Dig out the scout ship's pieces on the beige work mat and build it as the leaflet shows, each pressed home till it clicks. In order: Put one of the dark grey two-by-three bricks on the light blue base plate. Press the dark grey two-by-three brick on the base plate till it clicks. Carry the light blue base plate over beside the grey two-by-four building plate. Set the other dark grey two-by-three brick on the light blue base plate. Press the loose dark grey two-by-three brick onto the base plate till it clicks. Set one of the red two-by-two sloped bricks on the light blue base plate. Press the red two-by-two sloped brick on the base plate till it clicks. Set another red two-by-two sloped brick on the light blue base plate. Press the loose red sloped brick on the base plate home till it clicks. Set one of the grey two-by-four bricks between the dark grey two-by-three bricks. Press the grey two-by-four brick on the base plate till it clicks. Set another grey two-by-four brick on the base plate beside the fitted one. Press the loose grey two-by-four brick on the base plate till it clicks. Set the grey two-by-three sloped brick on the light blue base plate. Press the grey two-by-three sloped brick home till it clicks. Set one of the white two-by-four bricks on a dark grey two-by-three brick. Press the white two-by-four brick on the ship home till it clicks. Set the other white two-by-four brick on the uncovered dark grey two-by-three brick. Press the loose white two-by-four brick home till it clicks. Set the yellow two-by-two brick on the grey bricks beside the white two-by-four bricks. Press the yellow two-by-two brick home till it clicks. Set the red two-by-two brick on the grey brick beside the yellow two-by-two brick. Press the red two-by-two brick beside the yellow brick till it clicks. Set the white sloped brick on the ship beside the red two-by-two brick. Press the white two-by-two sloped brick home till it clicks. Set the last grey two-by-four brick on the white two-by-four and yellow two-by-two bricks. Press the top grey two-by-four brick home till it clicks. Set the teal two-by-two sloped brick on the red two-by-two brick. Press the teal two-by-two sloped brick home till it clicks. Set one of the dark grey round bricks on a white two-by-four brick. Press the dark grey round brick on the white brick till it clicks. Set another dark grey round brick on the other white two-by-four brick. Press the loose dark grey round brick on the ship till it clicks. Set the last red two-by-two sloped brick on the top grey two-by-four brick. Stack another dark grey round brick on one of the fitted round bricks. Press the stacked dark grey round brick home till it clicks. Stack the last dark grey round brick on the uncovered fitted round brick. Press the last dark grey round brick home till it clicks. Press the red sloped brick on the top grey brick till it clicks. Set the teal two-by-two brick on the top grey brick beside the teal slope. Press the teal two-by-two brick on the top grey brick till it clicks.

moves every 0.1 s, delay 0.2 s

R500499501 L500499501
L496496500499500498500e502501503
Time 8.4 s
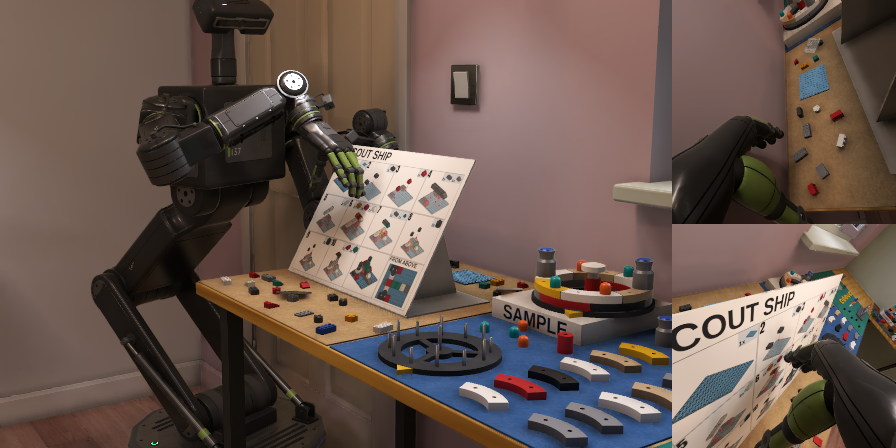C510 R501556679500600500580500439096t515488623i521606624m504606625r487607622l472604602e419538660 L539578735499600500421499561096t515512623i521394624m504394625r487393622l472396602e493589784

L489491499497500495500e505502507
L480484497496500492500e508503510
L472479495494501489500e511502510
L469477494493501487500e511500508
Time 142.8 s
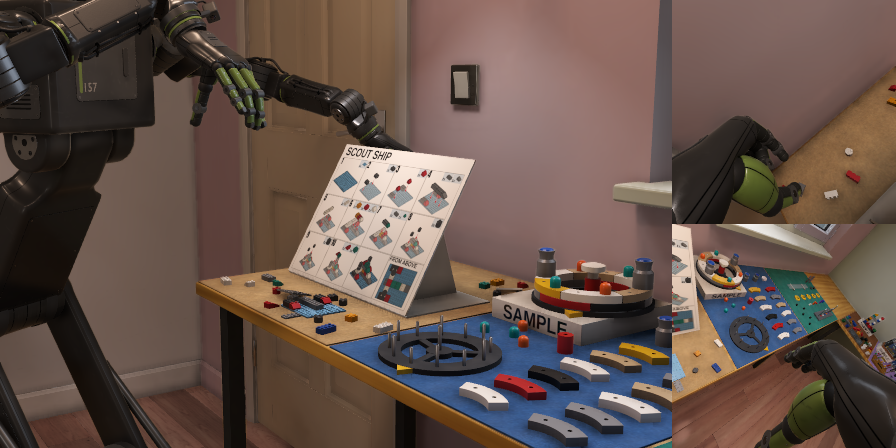C510 R459516581500600500588500453096t515488623i521606624m504606625r487607622l472604602e381499550 L537571727506596473405497468017t515476624i515431626m506457575r490460566l478461559e452506780

L499545504501490498500
L499533501503491498500
L499519499503494498500
hold
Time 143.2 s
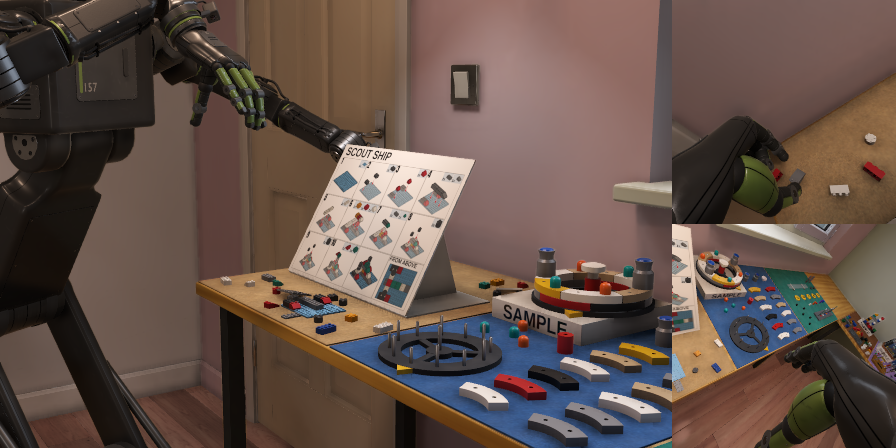C510 R459516581500600500588500453096t515488623i521606624m504606625r487607622l472604602e381499550 L537592731511596473411498455017t515476624i515431626m506457575r490460566l478461559e451518774

L499500500
hold
hold
hold
L499498499
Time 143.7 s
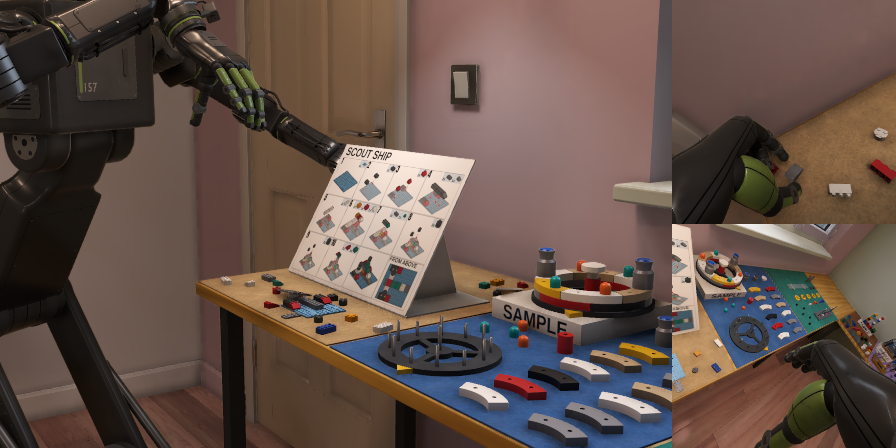C510 R459516581500600500588500453096t515488623i521606624m504606625r487607622l472604602e381499550 L537596731513596476413500452017t515476624i515431626m506457575r490460566l478461559e451520773

hold
L499498499
L499498499
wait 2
L499502500
L500506501
L500508501
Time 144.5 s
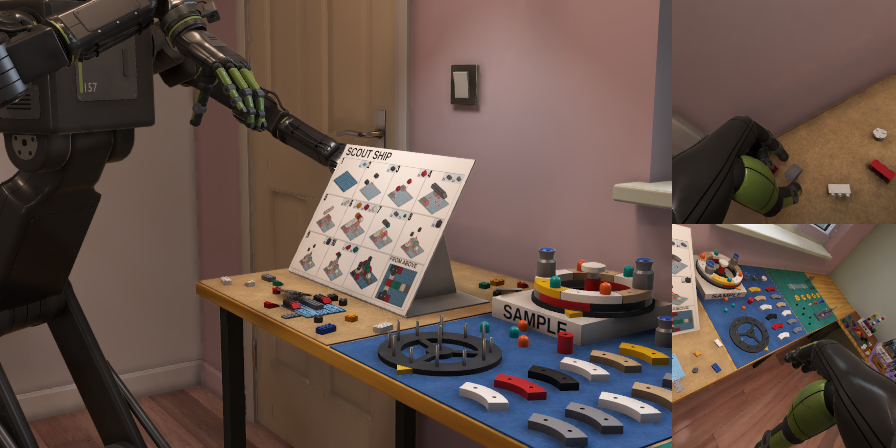C510 R459516581500600500588500453096t515488623i521606624m504606625r487607622l472604602e381499550 L537596730513596476413500452017t515476624i515431626m506457575r490460566l478461559e451521773

L499508501
L499506500
L499503499
L498500498
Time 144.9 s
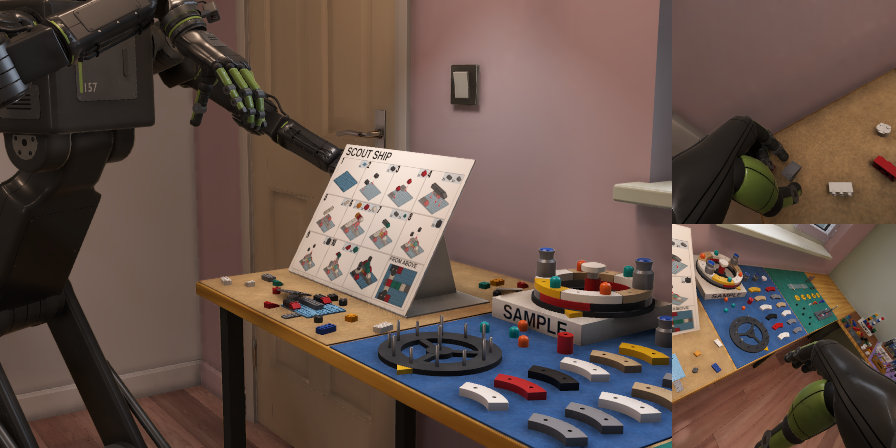C510 R459516581500600500588500453096t515488623i521606624m504606625r487607622l472604602e381499550 L537600731513596476412500452017t515476624i515431626m506457575r490460566l478461559e451523771

L497499497
L497498495
L498498495
L498498494
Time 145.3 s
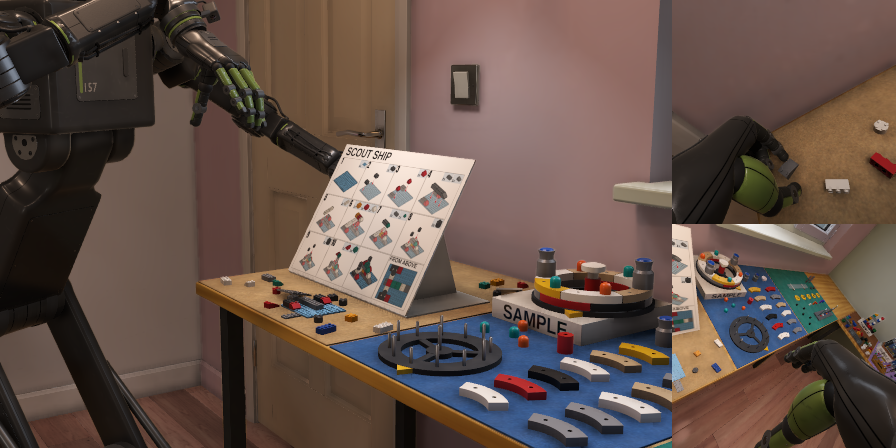C510 R459516581500600500588500453096t515488623i521606624m504606625r487607622l472604602e381499550 L537601730513596476413500452017t515476624i515431626m506457575r490460566l478461559e451524771

L497498494
L497498495
L497499496
L497499497
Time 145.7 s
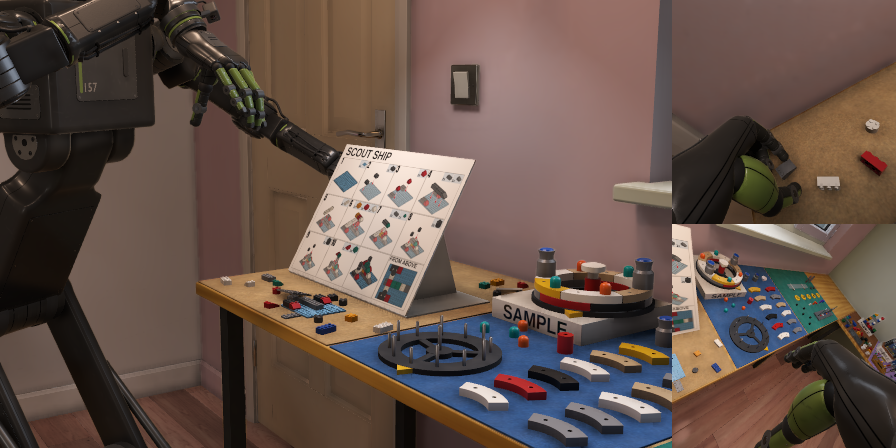C510 R459516581500600500588500453096t515488623i521606624m504606625r487607622l472604602e381499550 L536601727513596476412500452017t515476624i515431626m506457575r490460566l478461559e451524770

hold
hold
hold
L500498502499497499500t500498500i500503500
L500498505497494498500t500493499i501508498m500500498r500500499l500500499
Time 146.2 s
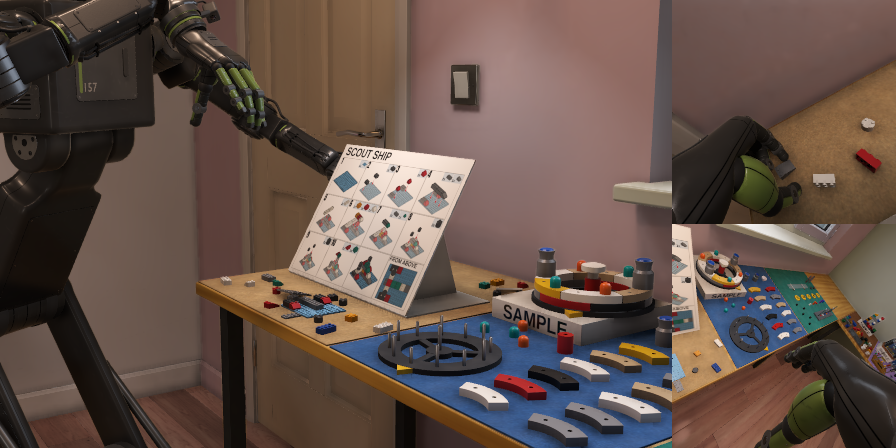C510 R459516581500600500588500453096t515488623i521606624m504606625r487607622l472604602e381499550 L536601727513596476412500452017t515476624i515431626m506457575r490460566l478461559e451525770

L498499505494491496500t500498500i500503499m500500499r500499500l501500500
L496499505492489494500t501494499i501507499m500500499r500500499l501500499
L495499504493489495500t500501500i500499500m500500501r500500501l500500501
L497499503495491496500t500495499i500505499m500500499r500500499l500500499
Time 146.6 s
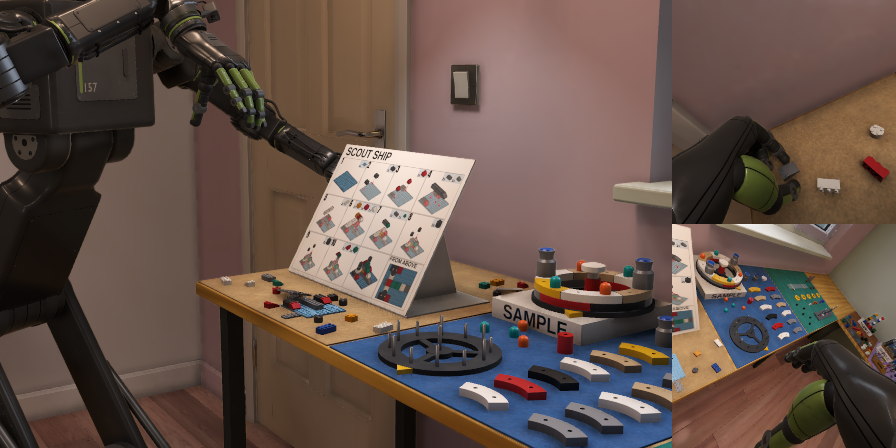C510 R459516581500600500588500453096t515488623i521606624m504606625r487607622l472604602e381499550 L536601728518594473417500445010t515472624i516436624m506457573r490460565l479461559e450525771

L498500501497495497500t499503501i499497501m500500501r500500501l500500501
Lt500497500i500502500m499500500r500500499l500499500
L499500500t500503501i500496501m500500501r500500501l500500501
Li500498500
